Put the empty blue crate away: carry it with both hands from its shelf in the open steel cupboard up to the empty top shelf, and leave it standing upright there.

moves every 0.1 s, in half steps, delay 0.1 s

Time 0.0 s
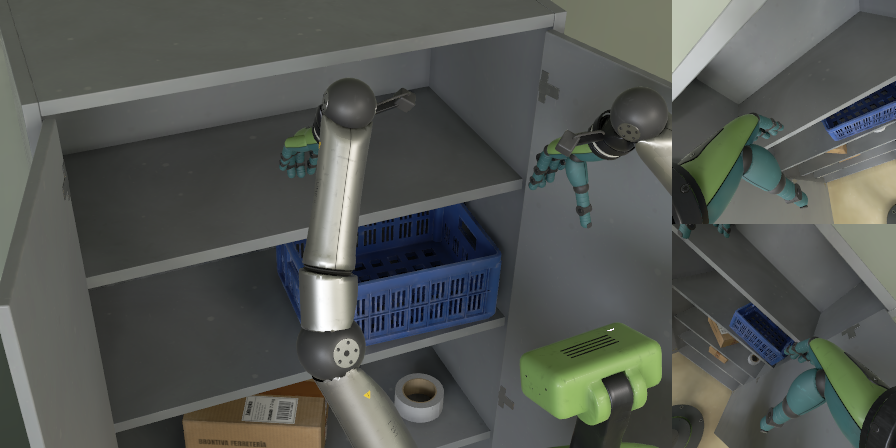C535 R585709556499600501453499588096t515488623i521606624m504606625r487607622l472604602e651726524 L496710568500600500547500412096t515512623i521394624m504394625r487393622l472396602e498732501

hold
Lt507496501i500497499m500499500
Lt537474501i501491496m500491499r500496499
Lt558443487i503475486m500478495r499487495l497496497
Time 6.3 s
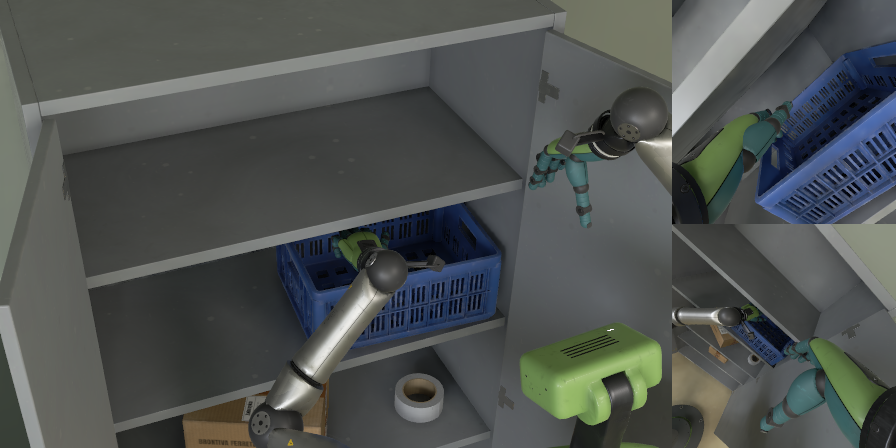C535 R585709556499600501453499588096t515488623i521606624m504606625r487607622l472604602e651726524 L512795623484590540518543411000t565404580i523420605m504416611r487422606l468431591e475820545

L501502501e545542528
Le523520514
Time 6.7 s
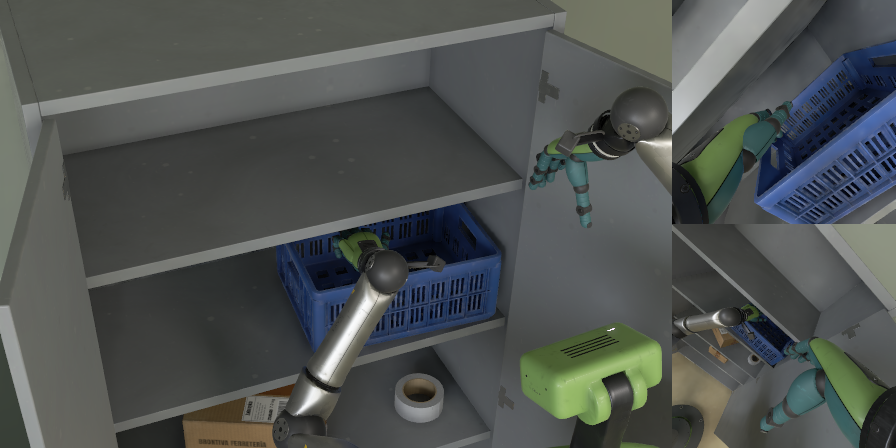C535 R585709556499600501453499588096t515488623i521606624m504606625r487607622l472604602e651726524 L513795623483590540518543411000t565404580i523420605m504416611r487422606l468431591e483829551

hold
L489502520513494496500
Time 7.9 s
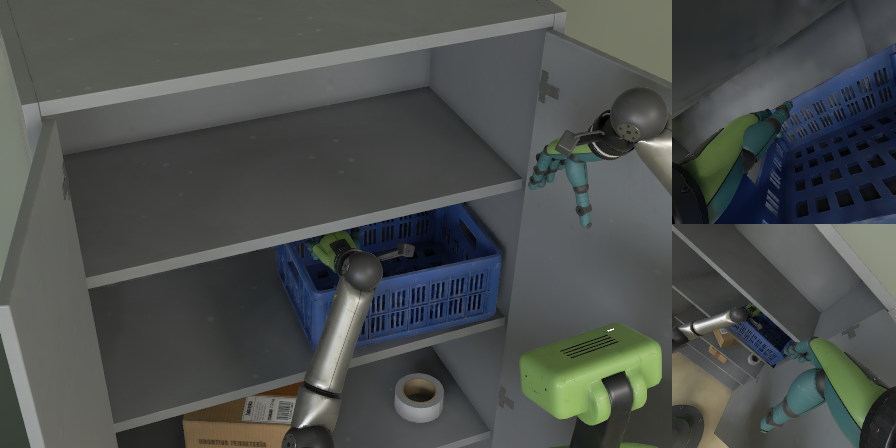C535 R585709556499600501453499588096t515488623i521606624m504606625r487607622l472604602e651726524 L503809644495588547539545420000t565404580i523420605m504416611r487422606l468431591e487838550

L467508482
L448500473
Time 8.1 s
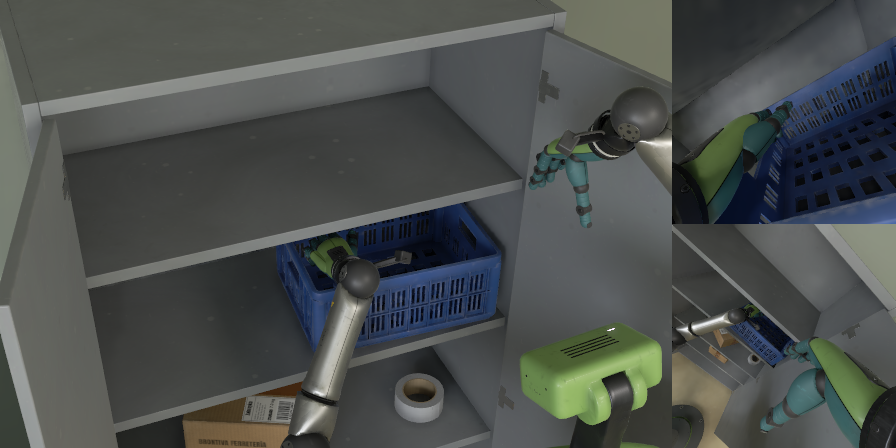C535 R585709557499600501453499588096t515488623i521606624m504606625r487607622l472604602e651726524 L500811643495588548540546420000t565404580i523420605m504416611r487422606l468431591e486841548

L435502466
L423500461
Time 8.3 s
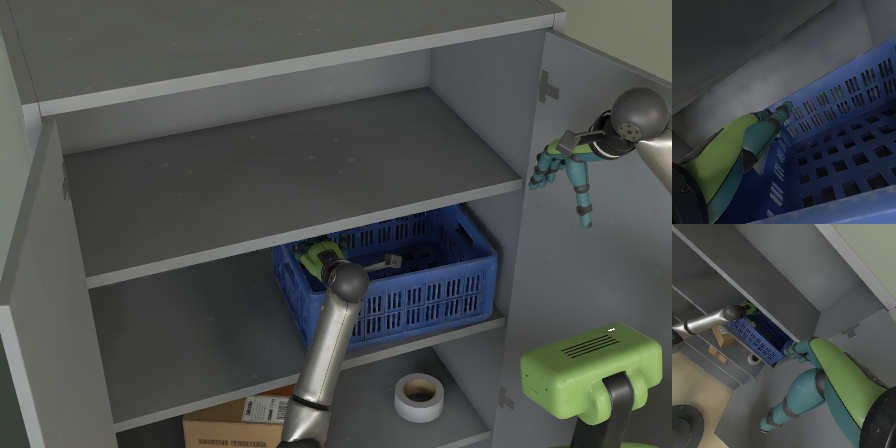C535 R585709557499600501453499588096t515488623i521606624m504606625r487607622l472604602e651726524 L495811640495588548539546420000t565404580i523420605m504416611r487422606l469431591e483841545

L423500461e453500451
L425500462
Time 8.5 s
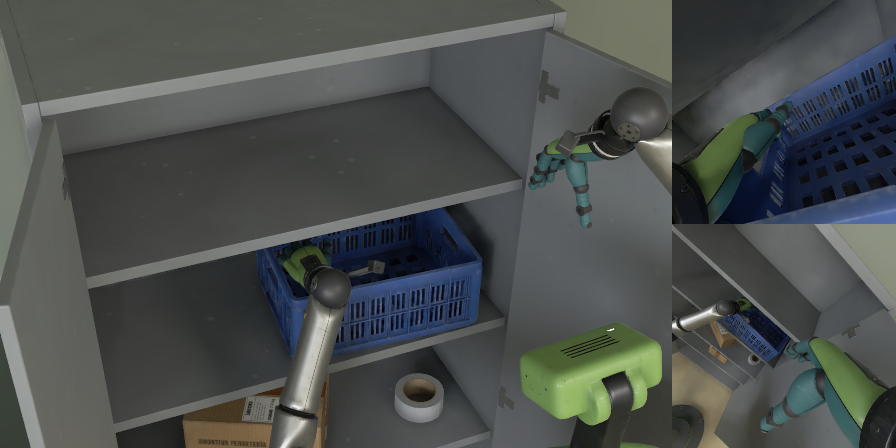C535 R585709556499600501453499588096t515488623i521606624m504606625r487607622l472604602e651726524 L486811636495588548539546420000t565404580i523420605m504416611r487422606l469431591e478842540

L426500461
L428500462
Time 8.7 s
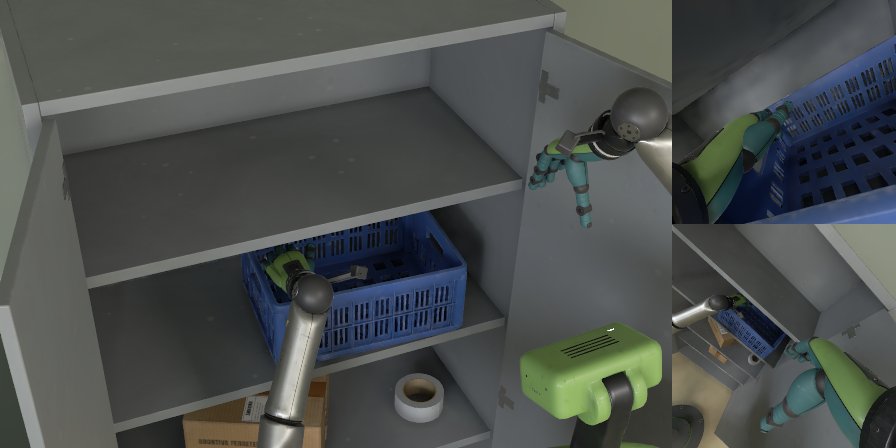C535 R585709556499600501453499588096t515488623i521606624m504606625r487607622l472604602e651726524 L478811632495588548539546420000t565404580i523420605m504416611r487422606l469431591e473842535

L425500462l499500500
L423502461
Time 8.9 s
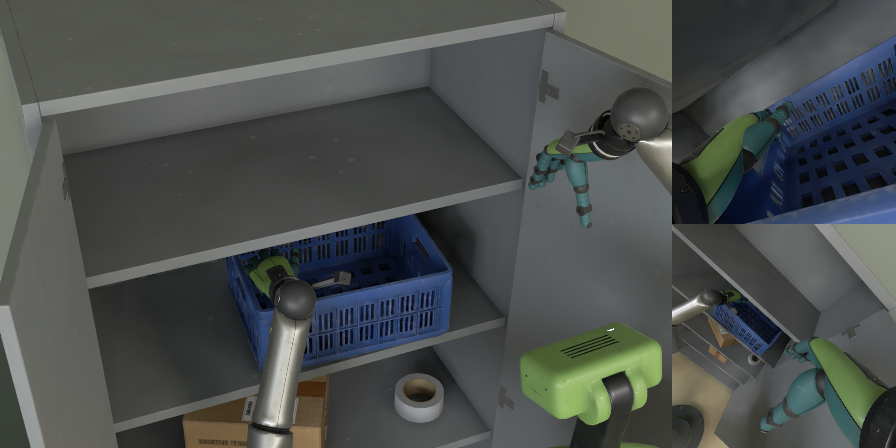C535 R585709556499600501453499588096t515488623i521606624m504606625r487607622l472604602e651726524 L471811628495588548539546420000t565404580i523420605m504416611r487422606l469431591e470842530

L426502461l498500501
L428500462
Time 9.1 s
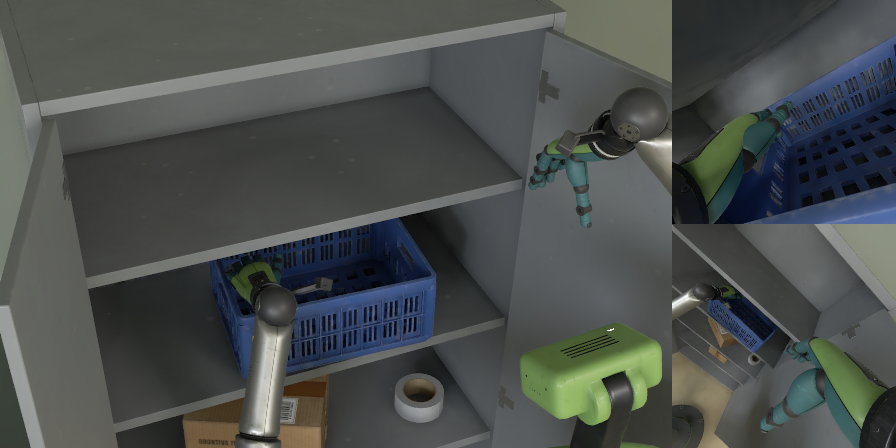C535 R585709556499600501453499588096t515488623i521606624m504606625r487607622l472604602e651726524 L462811623495588548539546420000t565404580i523420605m504416611r487422606l469431591e466842524

L425500462
L423502461l499501500
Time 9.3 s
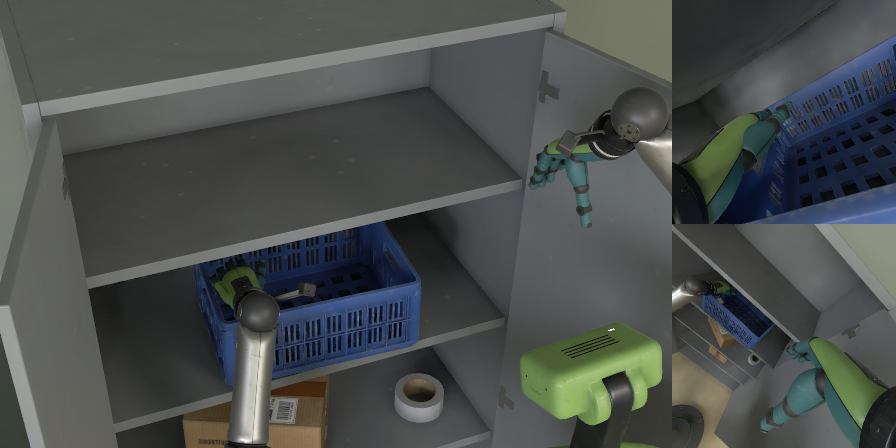C535 R585709556499600501453499588096t515488623i521606624m504606625r487607622l472604602e651726524 L455811619495588548539546420000t565404580i523420605m504416611r487422606l468431592e463841519

L428502462
L426502464l499501499
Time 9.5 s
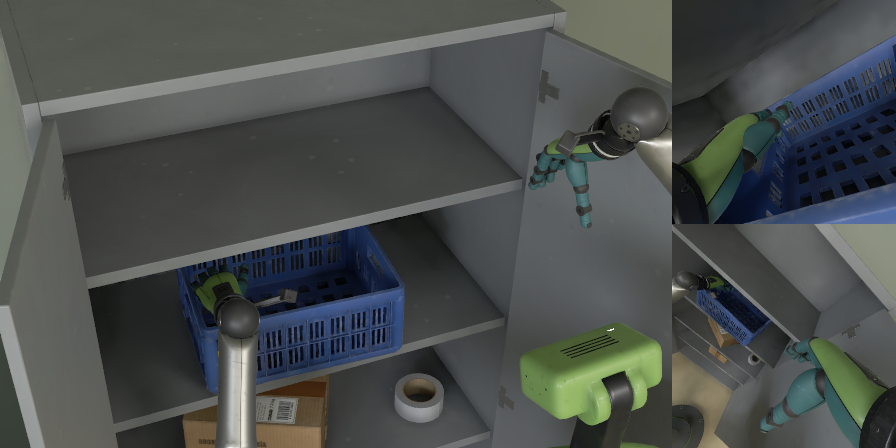C535 R585709556499600501453499588096t515488623i521606624m504606625r487607622l472604602e651726524 L446811615495588548539546420000t565404580i523420605m504416611r487422606l468431592e461841514

L433500468
L469500483
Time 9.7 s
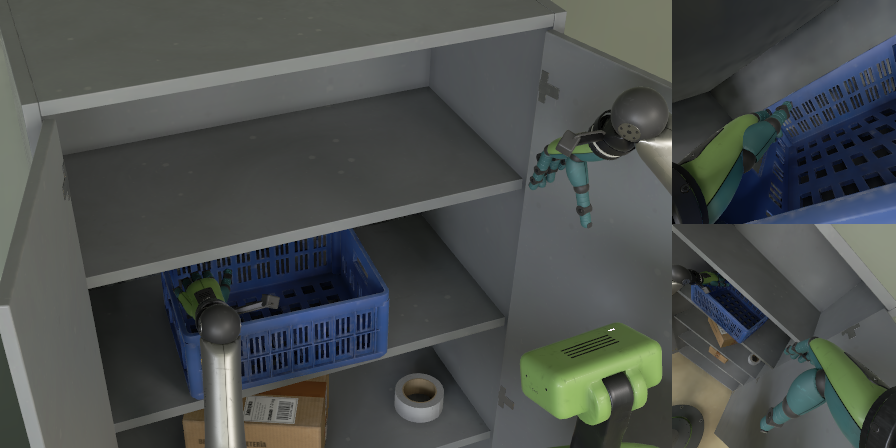C535 R585709556499600501453499588096t515488623i521606624m504606625r487607622l472604602e651726524 L441811612495588548539546420000t565404580i523420605m504416611r487422606l468431591e459840510

L506496503
L518472510l501500500
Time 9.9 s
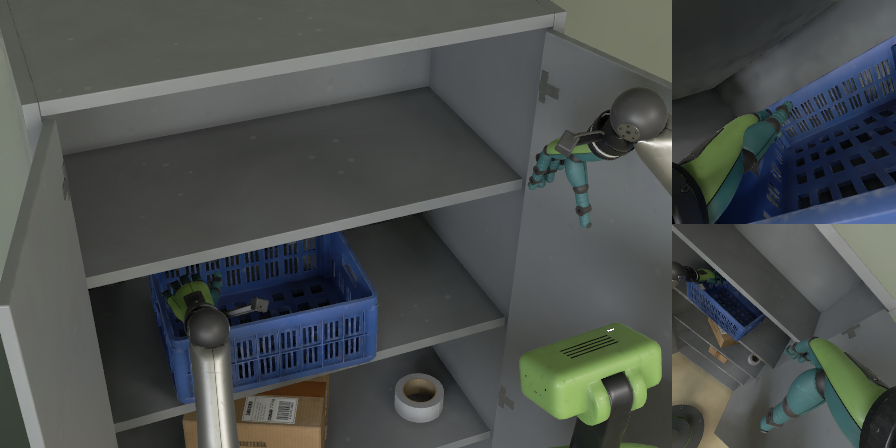C535 R584709556499600501453499588096t515488623i521606624m504606625r487607622l472604602e651726524 L437811610495588547539545420000t565404580i523420605m504416611r487422606l467432591e458839508

L510446504
L499442499
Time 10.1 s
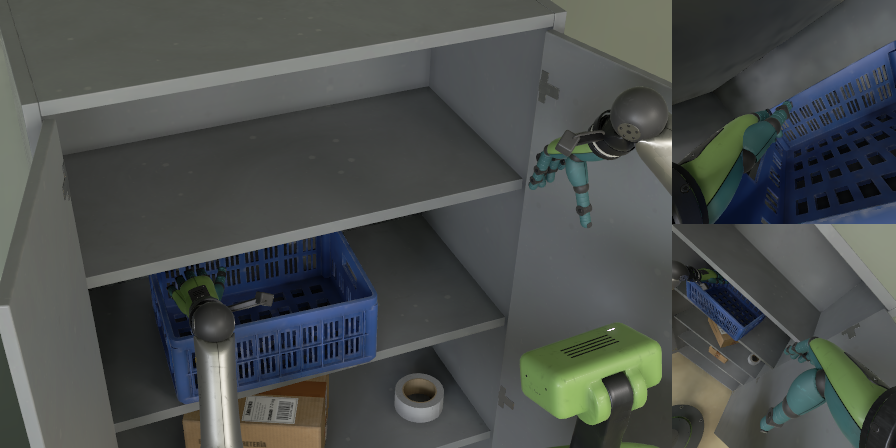C535 R585709557499600501453499588096t515488623i521606624m504606625r487607622l472604602e651726524 L438807611495588547539546420000t565404580i523420605m504416611r487422606l468432591e458838510

L494456497
L496476499
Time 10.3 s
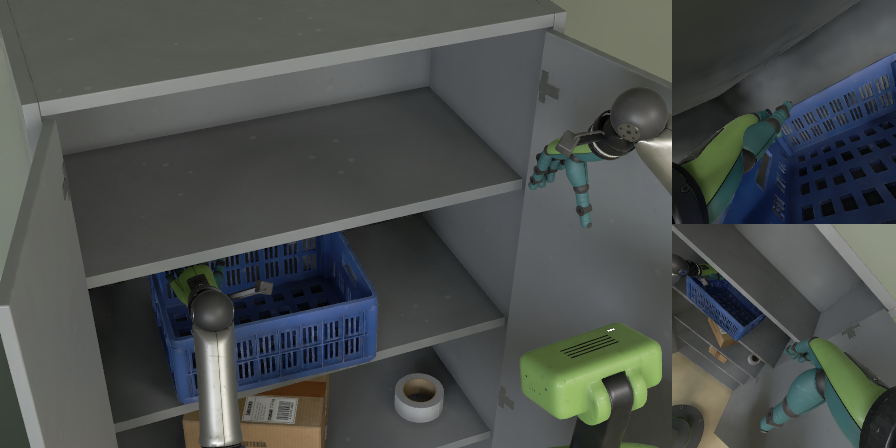C535 R585709556499600501453499588096t515488623i521606624m504606625r487607622l472604602e651726524 L438801611495588547540545420000t565404580i523420605m504416611r487422606l468432591e458834513

hold
hold
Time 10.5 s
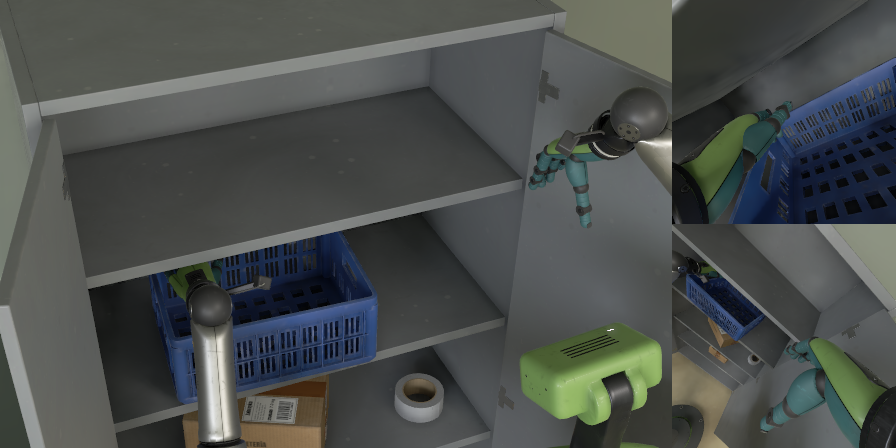C535 R585709556499600501453499588096t515488623i521606624m504606625r487607622l472604602e651726524 L438799611495588547539546420000t565404580i523420605m504416611r487422606l468432591e458832514

hold
Lt499500500i500497502m500499500
Lt498498498i501482507m500490505r500496502l500499501
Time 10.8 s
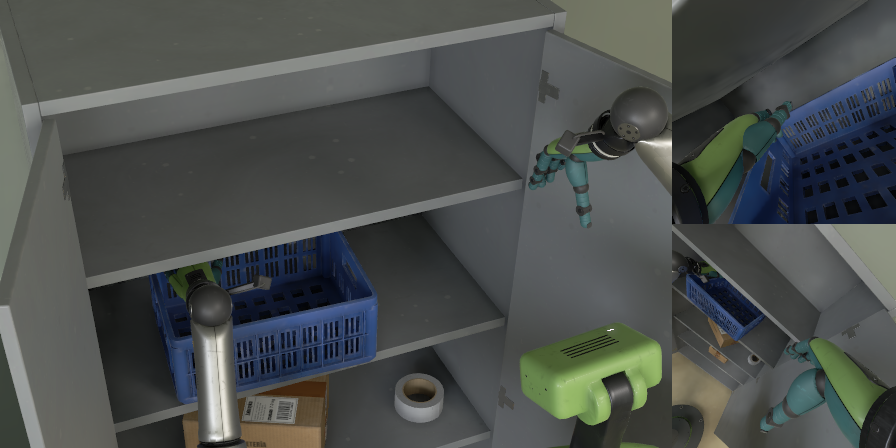C535 R585709556499600501453499588096t515488623i521606624m504606625r487607622l472604602e651726524 L438799611495588547539546420000t565404580i523420605m504416611r487422606l468432591e458832514

Lt495495497i502463508m500468510r499480508l499491505
Lt494494496i503450496m500449503r497457506l496472508
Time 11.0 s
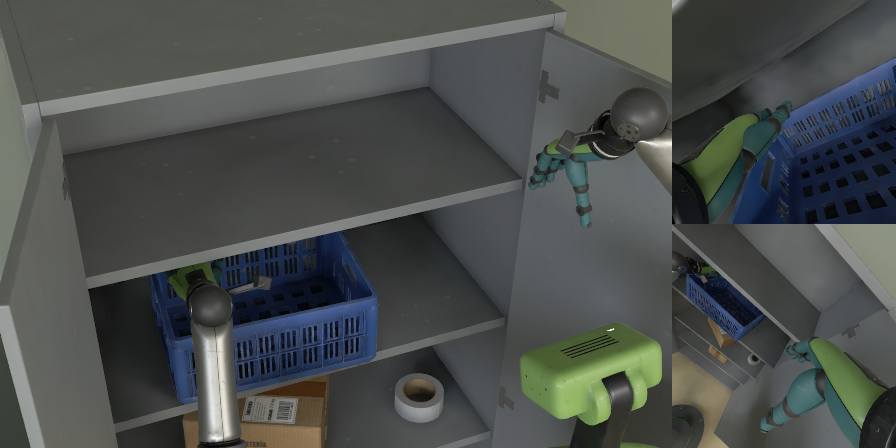C535 R585709556499600501453499588096t515488623i521606624m504606625r487607622l472604602e651726524 L438799611495588548539546420000t563403579i523408611m504410615r487419608l468431592e458832514

Li502461489m500449490r496445493l493455499
Lt495497498i501478487m500467485r497457484l494458489
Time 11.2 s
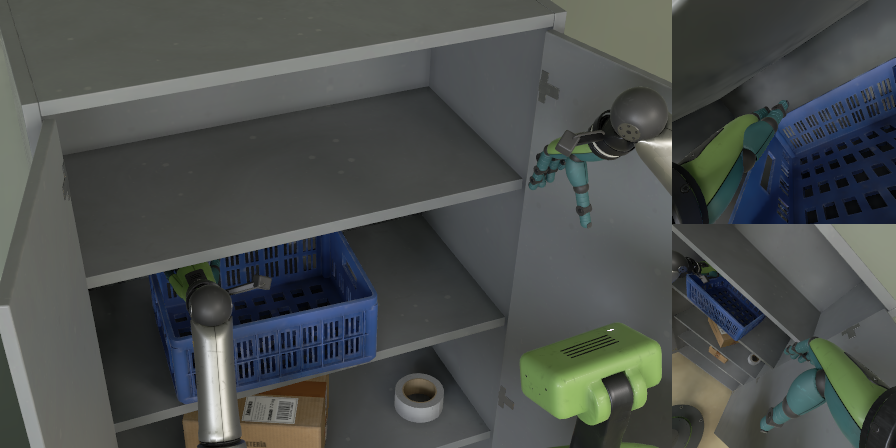C535 R585709556499600501453499588096t515488623i521606624m504606625r487607622l472604602e651726524 L438799611495588548539546420011t560399576i526373610m504373620r485389615l466412599e458832514

Li501491492m500484488l496476488
Li501494494m500492492r500492492l499491492
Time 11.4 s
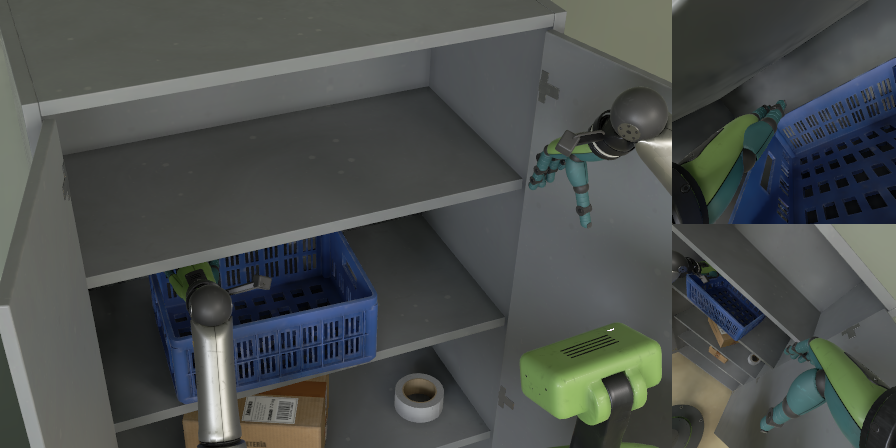C535 R585709556499600501453499588096t515488623i521606624m504606625r487607622l472604602e651726524 L438799611495588548539546420024t558398576i526363603m504355610r483363605l462387594e458832514

Lr500497497l499497497
Rt505503501i500503499
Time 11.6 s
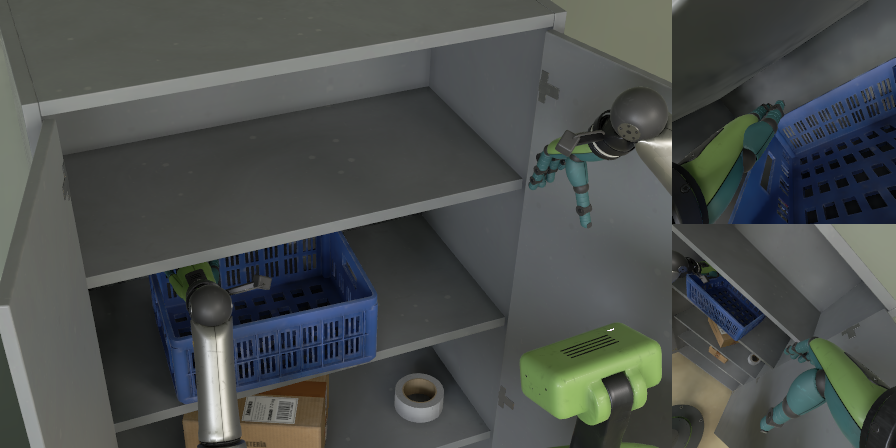C535 R585709556499600501453499588096t515488623i521606624m504606625r487607622l472604602e651726524 L438799611495588548539546420029t556397575i527358598m504348603r483356598l460378587e458833514

Rt534524502i501513494m500508499r500503499 Lt500499500l500499499
Rt557554489i503522488m500522494r499512496l498504497
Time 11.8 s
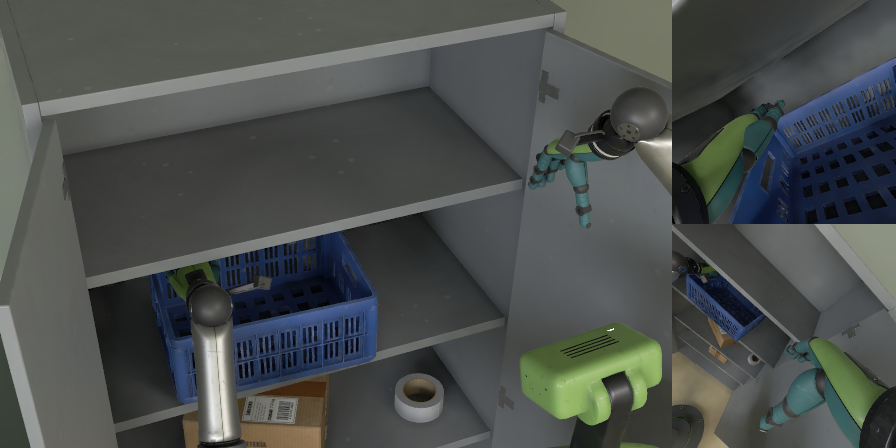C535 R585709556499600501453499588096t518490624i521607624m504607625r487607622l472604602e651726524 L438799611495588548539546420030t556397575i527357597m504347602r483355597l460377585e458833514

Rt553580469i505532477m500535486r497525488l494507495
Rt515588454i504524481m500532484r496528484l491513489
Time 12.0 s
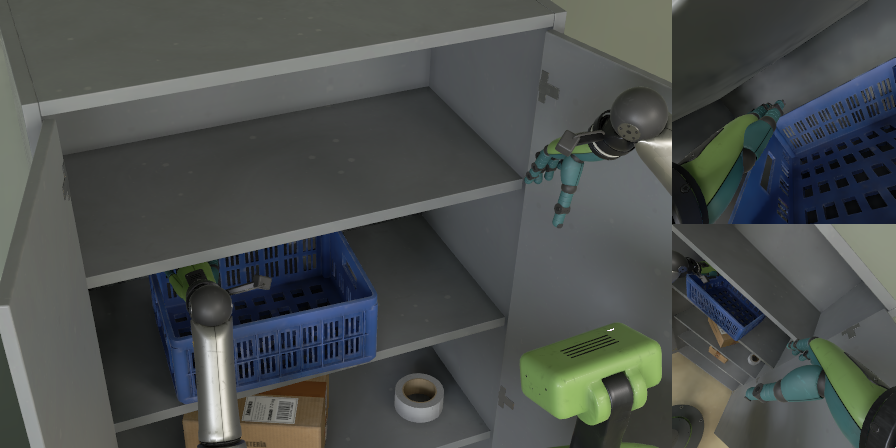C535 R585709556499600501453499588084t562522620i523622617m504622622r487615619l471605602e651726524 L438799611495588548539546420030t556396575i527357597m504347602r483355597l460377585e458833514

Rt485566461m501521486r497519486l490516486
Ri501504495m501512489r498510491l494511489
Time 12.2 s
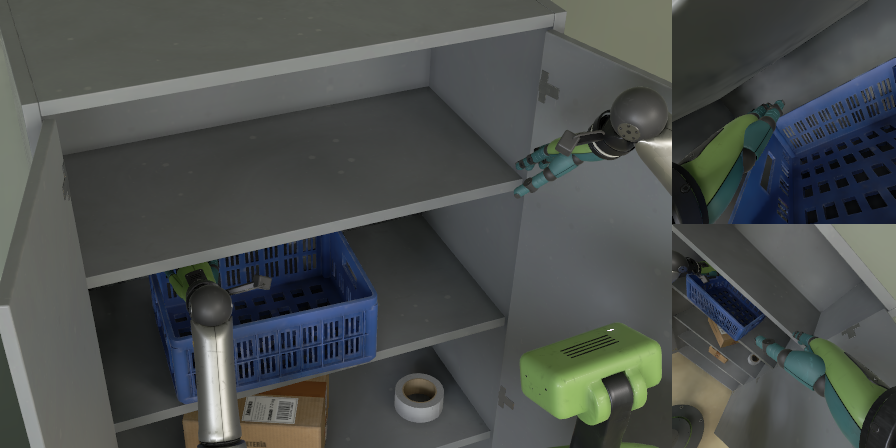C535 R585709556499600501453499588046t577581587i526639602m504644611r484635608l466612597e651726524 L438799611495588548539546420029t556396575i527357597m504347602r483355597l460377585e458833514

Rt485513493i501503496m500507493r499507493l497506493
Rt493504498i501503496m500504496r499506494l499503496
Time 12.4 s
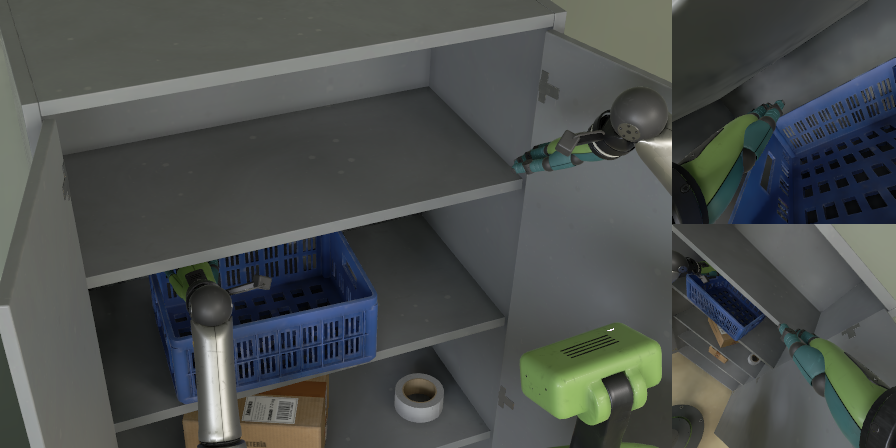C535 R585709556499600501453499588030t560601576i526641600m505651604r483640603l462619591e651726524 L438799611495588548539546420029t556396575i527357597m504347602r483355597l460377585e458833514

R480506511501506501500l499504495 L494500500504500496500
R445518530506516506500t498501500i500501499 L482504501511498491500
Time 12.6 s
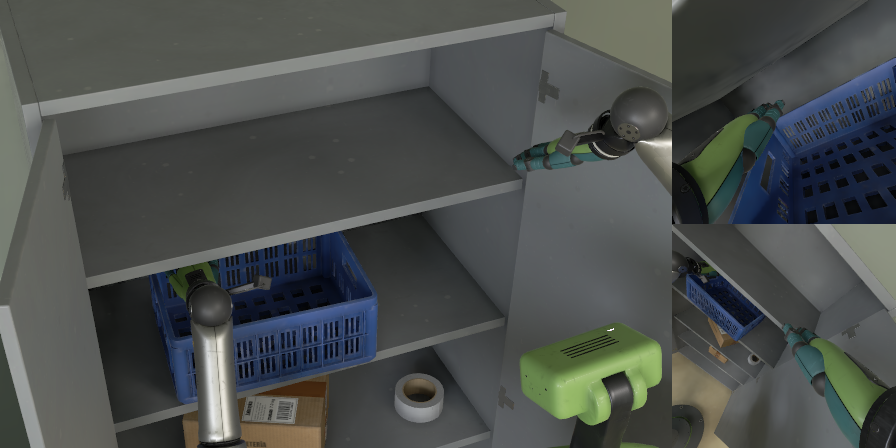C535 R584709557499600501454499589030t556603575i527643597m504653602r483644599l461619590e651726524 L438799611495588548540546420029t556396575i527357597m504347602r483355597l460377585e458833514

R417532544507522507500r500501499l499504495 L473506502518496487500
R413540548507526510500 L472504500520494486500
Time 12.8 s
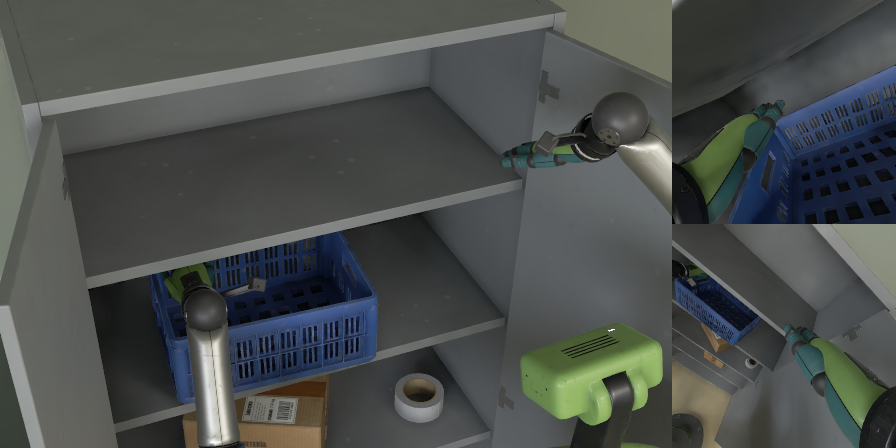C535 R577712561497600504460496592030t556604575i527644597m504653602r482644598l461620589e647726524 L435800611498585552542548423029t556396575i527357597m504347602r483355597l460377585e458834513

R420546550509528511500e459506507 L475502497518494484500
R425554550510530513500t501500500 L475500497518496484500
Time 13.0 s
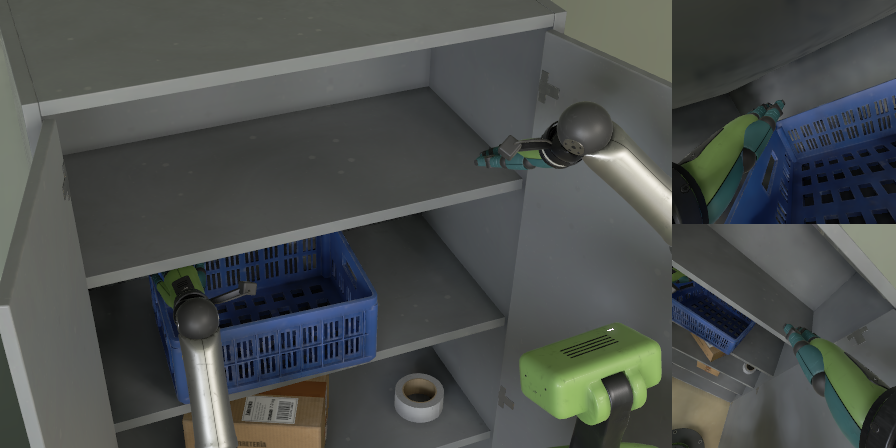C535 R570715565495600506467493594030t556604575i527644597m504653602r482645597l461620589e642727526 L433800611500582557546551427029t556396575i527357597m504347602r483355597l460377585e458837512

R432562546513532513500e473512521 L475500494520496486500
R441568543513532513500t501500500e478516534 L475498494520496486500
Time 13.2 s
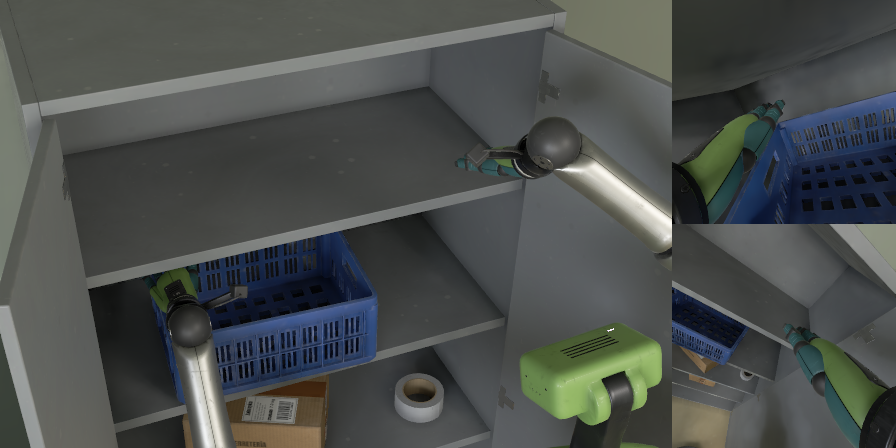C535 R560722572490599511481487597030t556604575i527644597m504653602r482645597l461621588e638727527 L430799611505577564551553432029t556396575i527357597m504347602r483355597l460377585e459839512

R449572540513532513500t499500500e480516531 L476500493518498484500
R459574536513534513500e480516528 L476500490517498483500
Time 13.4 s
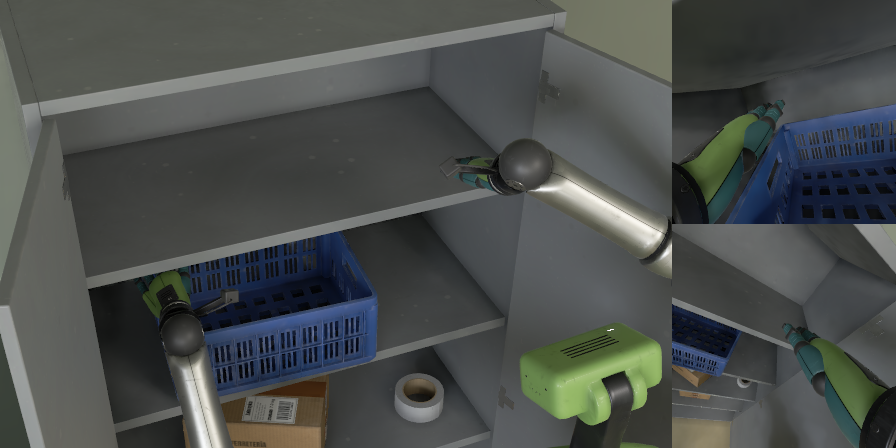C535 R553730577487598517494482598030t557604574i527644597m504653602r482645597l461621588e635729530 L427799610508571570555555437029t556396575i527357597m504347602r483355597l460377585e460842511

R463576531514534511500t499500500e477518528 L476502490517498483500
R466580531513532510500e470518524 L477502492517498483500
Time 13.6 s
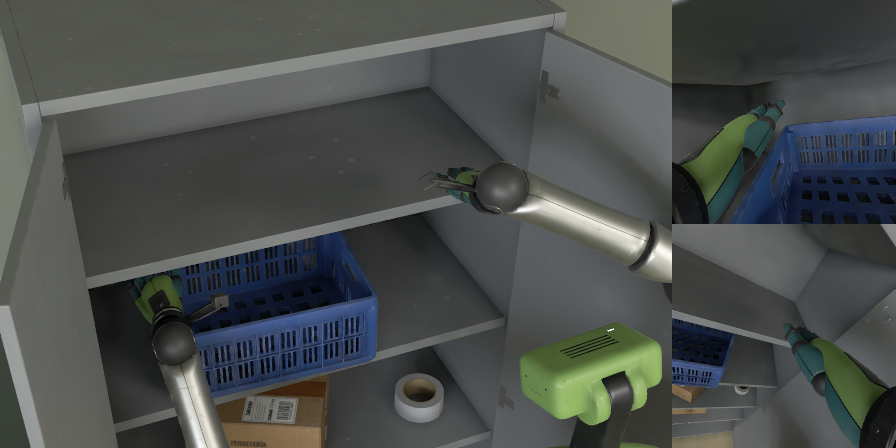C535 R549738581485596524508477597030t556604574i527644597m504653602r482645597l461621588e633731533 L425799609512566574559555441029t556396575i527357597m504347602r483355597l460377585e461844511

R469582534513532510500e468524530 L479506490517500483500
R473586535514534511500e465526530 L480506489517500483500
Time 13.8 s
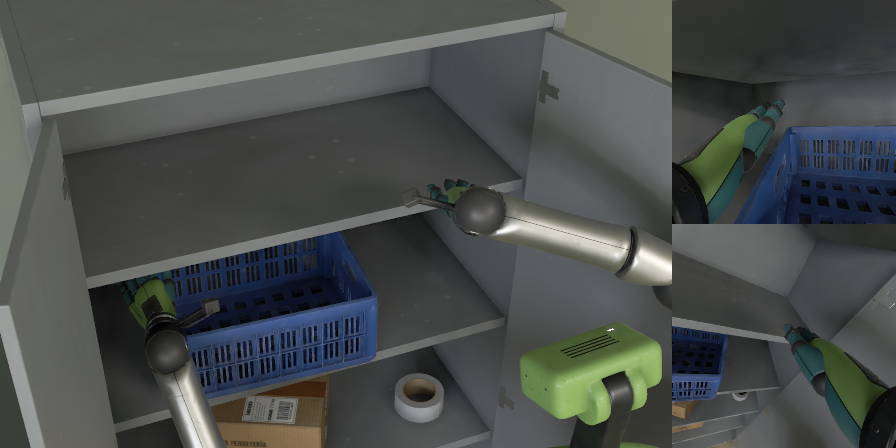C535 R545746584485594530520473594030t555604574i527644597m504653602r482645597l461621588e630733536 L422799609516560578563555445029t556396575i527357597m504347602r483355597l460377585e462846511

R480592540514534511500e465532536 L482508490515500482500
R489592542514532511500e469536540 L483508492515500482500
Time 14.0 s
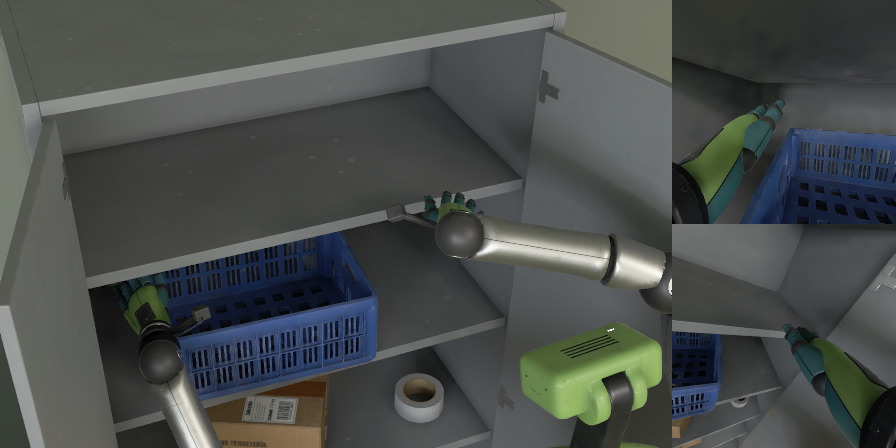C535 R542756589485592537533469589030t555604574i527644597m504653602r482645597l461621588e626736540 L420799607520554582566554448029t556396575i527357597m504347602r483355597l460377585e464849512

R495592548513528510500e472538540 L486510492515500482500
R495594554510524510500e473548550 L487512490514500480500
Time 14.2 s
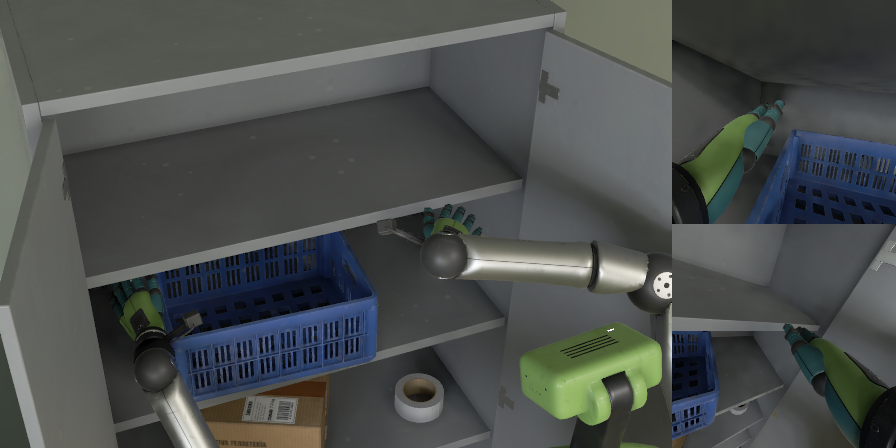C535 R542766594486589543545467583030t555604574i527644597m504653602r482645597l461621588e623739544 L419800607523548585570552451029t556396575i527357597m504347602r483355597l460377585e465851512

R493592555510522510500e472562560 L489512489514502480500
R489590554507520507500e468570558 L490512490514502480500
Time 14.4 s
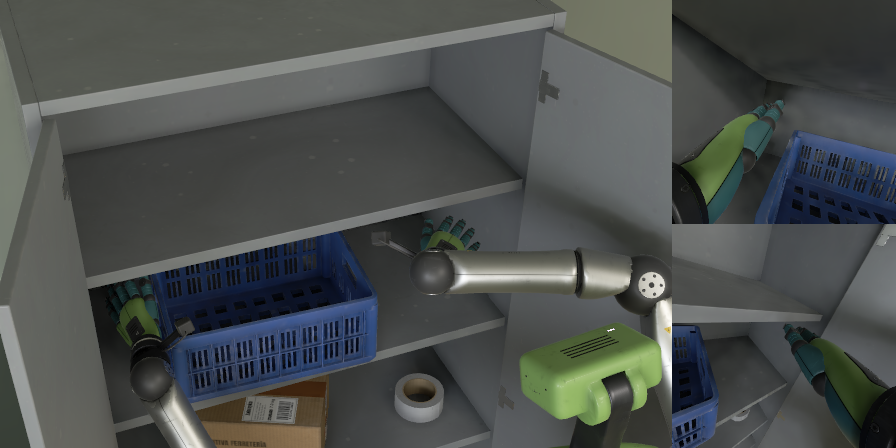C535 R541776600486587548553466578030t555604574i527644597m504653602r482645597l461621588e620744549 L418801605527541587574549454029t556396575i527357597m504347602r483355597l460377585e467854513

R486590554506518506500e465578555 L493514490513500479500
R485590558506516506500e465586552 L496514490513500479500
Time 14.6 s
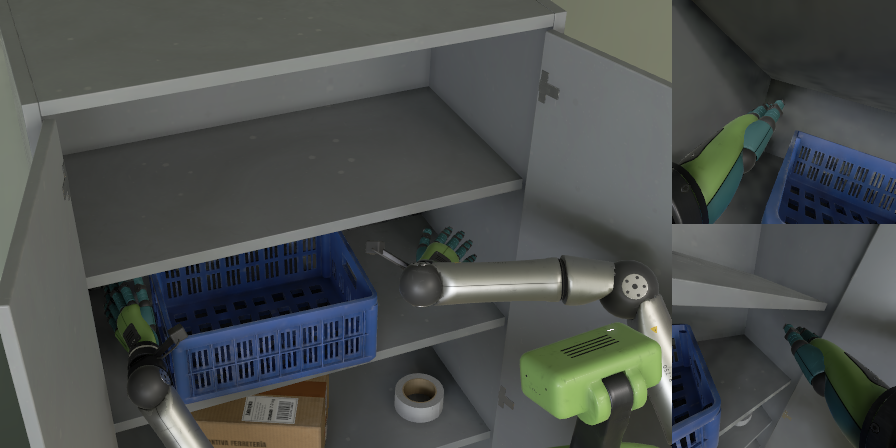C535 R540785606488585551559465573030t555604574i527644597m504653602r482645597l461621588e617752555 L417802604530534589577546456029t556396575i527357597m504347602r483355597l460377585e468856513

R486586565507516507500e466586545 L500514494513500479500
R486584568507514507500e468590538 L503514494511502477500
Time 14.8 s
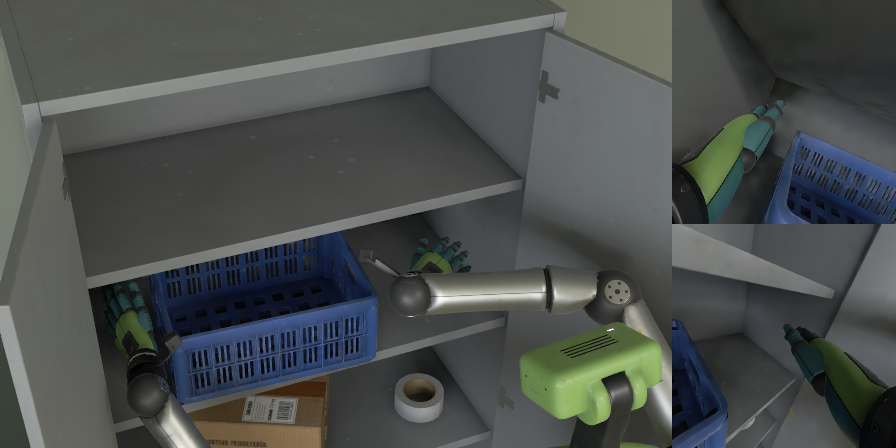C535 R538795613489584553564465568030t555604574i527644597m504653602r482645597l461621588e613761561 L416803603533527591581542458029t556396575i527357597m504347602r483355597l460377585e470858514

R490570569509514508500e475584531 L503516497510502479500
R496558569509514511500e480576526 L506518500508504477500
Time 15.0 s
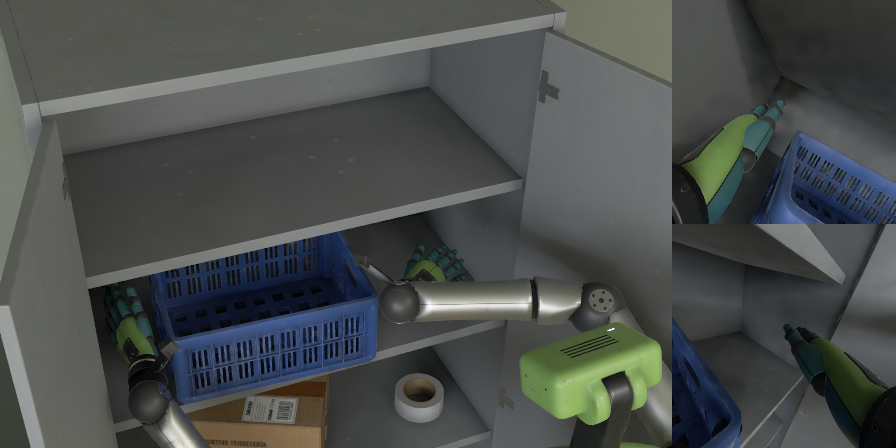C535 R537804620490582556569465564030t555604574i527644597m504653602r482645597l461621588e609771565 L417805603535521591584537459029t556396575i527357597m504347602r483355597l460377585e473861514

R500538554506510508500 L506516503506504483500
R502516524504504504500
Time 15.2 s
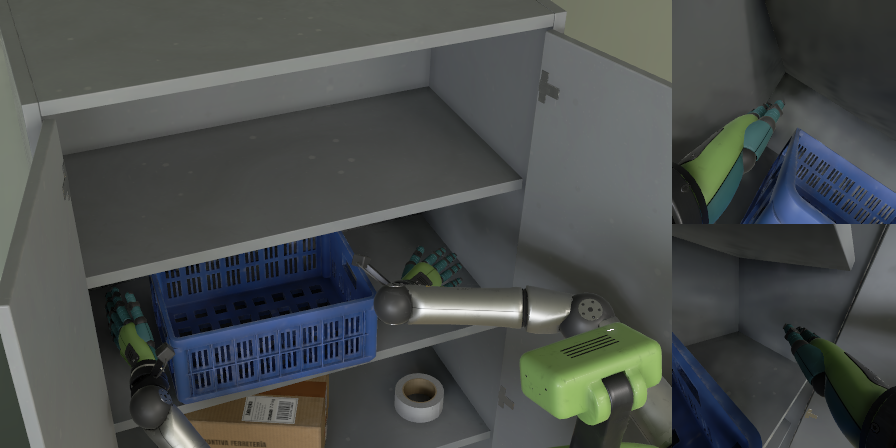C535 R537809628489580558573467559030t555604574i527644597m504653602r482645597l461621588e607779568 L418807603538515591586531459029t556396575i527357597m504347602r483355597l460377585e475863515

L501500499501500499500
hold
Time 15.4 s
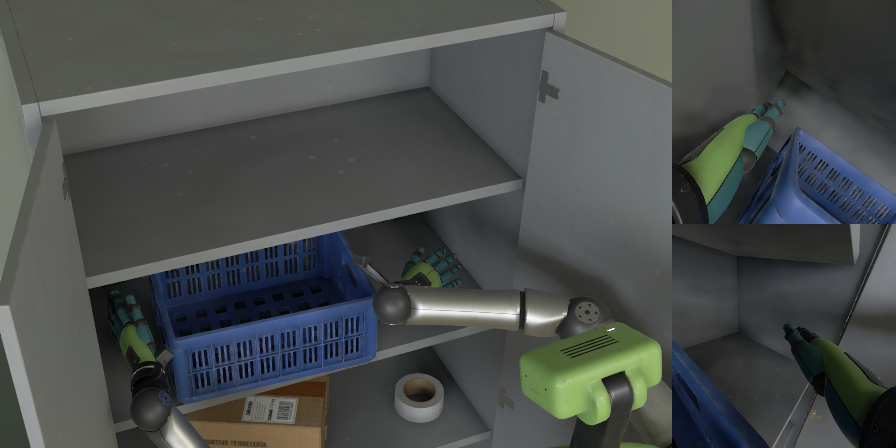C535 R537810630489580560574467558030t555604574i527644597m504653602r482645597l461621588e606782569 L418807603538514591586530459029t556396575i527357597m504347602r483355597l460377585e476863516

hold
R495502542507496501500e496530507 L493506490503498494500
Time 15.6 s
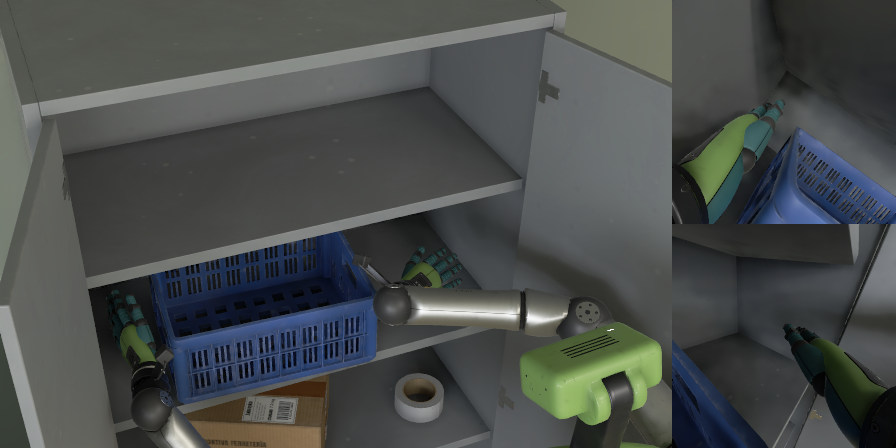C535 R537810630489579560574467558030t555604574i527644597m504653602r482645597l461621588e606782569 L418807603538513591586530459029t556396575i527357597m504347602r483355597l460377585e476863516

R489502585516492501500e489556511 L489510480507496490500
R491502606520490506500e492552511 L489514480508496489500
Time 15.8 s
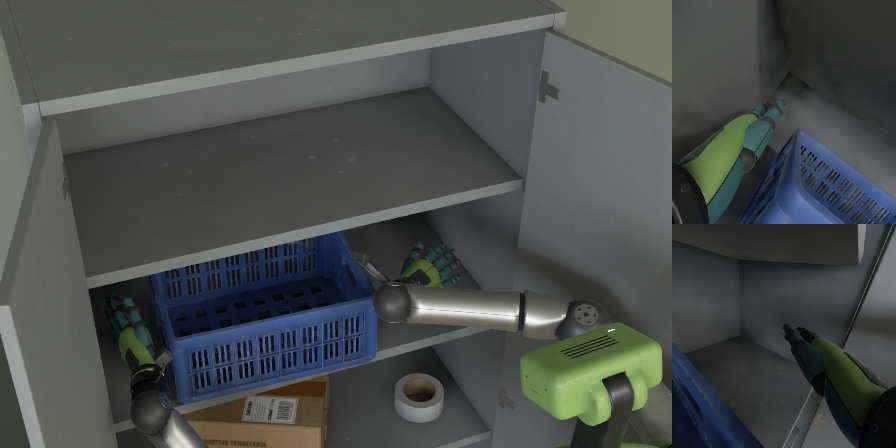C535 R536810636488577562573465558030t555604574i527644597m504653602r483645597l461621588e606784569 L417808601538511592588528461029t556396575i527357597m504347602r483355597l460377585e476864516

R492492599524486513500e500542511 L493514482508498489500
R490488589527484518500 L500514486507502487500
